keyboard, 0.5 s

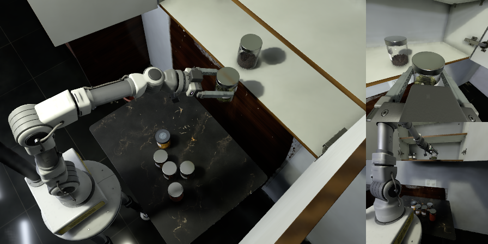R 121 794 542, 93 32 16, 17 0 -99, 71. Camera 1494, -2 89 45, 100 2 0

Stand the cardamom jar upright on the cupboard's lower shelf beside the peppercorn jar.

> d81 r35 s4 q5 x10
